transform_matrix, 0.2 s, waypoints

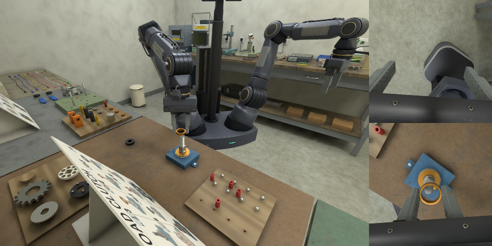R 364 -240 135, 13 -2 -99, -17 -99 0, 34. L 272 420 221, 0 0 -100, 48 -88 0, 110. Base. Camera 893 -303 464, -86 13 -49, 15 99 -1
right matrix: 0.976 -0.169 0.134 0.364 -0.167 -0.986 -0.024 -0.240 0.137 0.001 -0.991 0.135; gripper: 0.034
left matrix: 0.877 0.481 0.003 0.272 0.481 -0.877 0.003 0.420 0.004 -0.002 -1.000 0.221; gripper: 0.110
base: 0.000 0.000 0.000

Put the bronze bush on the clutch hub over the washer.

right matrix: 0.976 -0.169 0.135 0.364 -0.167 -0.986 -0.020 -0.235 0.136 -0.003 -0.991 0.130; gripper: 0.028
left matrix: 0.877 0.481 0.003 0.272 0.481 -0.877 0.004 0.420 0.005 -0.002 -1.000 0.221
